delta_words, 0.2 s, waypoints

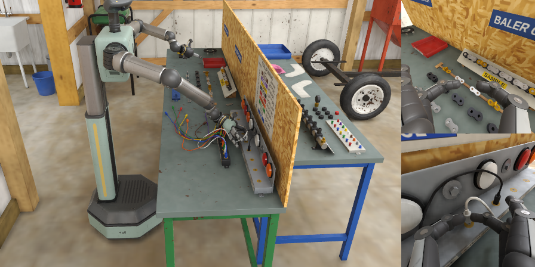R 256 994 1714, 78 38 -49, -53 -2 -85, 7, tips 0 -14 130, 23 77 145, 0 11 133, -23 84 143. L -12 830 2643, 70 47 54, 61 -1 -79, 25, tips 0 23 129, 23 -102 129, 0 -20 131, -23 -103 129. Base. Camera 1057, 0 49 87, 100 0 0

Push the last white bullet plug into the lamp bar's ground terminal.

R down 3 tipaway 0 close 7t500515490i500500500m500476483r500497501 L right 0 open 1t500500500i500500500m500500500r500500500
